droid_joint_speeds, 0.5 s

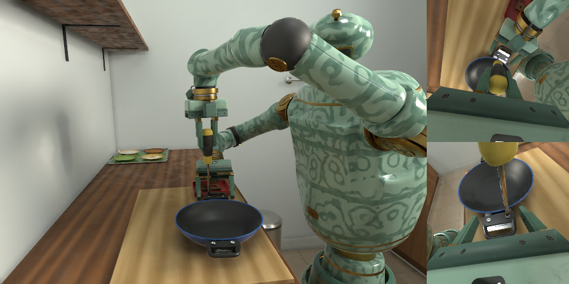R joints 59 54 -61 125 -108 52 -38, 442 -66 70, 14 81 -57, 98 -17 -1, 88. L joints 135 -1 -104 81 -85 99 -39, 465 -66 231, -2 -2 -100, -99 -11 2, 29. Torso joints 223. Base. Camera 621 698 384, -22 -96 -19, -97 22 -1

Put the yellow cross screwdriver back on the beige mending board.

[0.04, 0.18, 0.12, 0.09, 0.22, 0.07, -0.10, 0.20, 0.09, 0.14, 0.05, 0.15, -0.06, -0.05, -0.45, 0.82, 0.000, 0.000, 0.000, 0.000]
